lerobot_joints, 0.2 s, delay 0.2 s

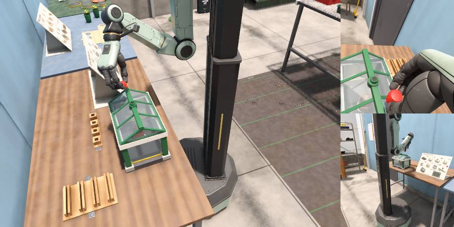R joints -17 -8 139 36 -109 -27, 321 213 294, -19 7 -98, 40 92 -1, 23, tips 18 33 149, 31 75 150, 7 76 149, -13 51 67. Torso joints 836. Base. Camera 99 1037 857, 3 -74 -67, -100 1 -6
{"j1.pos": -16.6, "j2.pos": -7.9, "j3.pos": 138.5, "j4.pos": 36.4, "j5.pos": -108.6, "j6.pos": -27.2, "grip.pos": 20, "thumb_x.pos": 18.4, "thumb_y.pos": 33.1, "thumb_z.pos": 148.7, "index_x.pos": 30.5, "index_y.pos": 74.5, "index_z.pos": 150.0, "middle_x.pos": 7.5, "middle_y.pos": 75.8, "middle_z.pos": 149.4, "ring_x.pos": -13.5, "ring_y.pos": 51.1, "ring_z.pos": 67.0, "t1.pos": 836.3, "forward.pos": 0.0, "left.pos": 0.0, "turn_left.pos": 0.0}

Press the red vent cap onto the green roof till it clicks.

{"j1.pos": -28.8, "j2.pos": -6.5, "j3.pos": 135.2, "j4.pos": 36.2, "j5.pos": -105.8, "j6.pos": -26.9, "grip.pos": 7, "thumb_x.pos": 20.3, "thumb_y.pos": 53.1, "thumb_z.pos": 143.5, "index_x.pos": 28.9, "index_y.pos": 64.5, "index_z.pos": 146.8, "middle_x.pos": 7.3, "middle_y.pos": 67.5, "middle_z.pos": 146.1, "ring_x.pos": -13.5, "ring_y.pos": 51.2, "ring_z.pos": 67.0, "t1.pos": 836.3, "forward.pos": -0.2, "left.pos": 0.0, "turn_left.pos": 0.0}
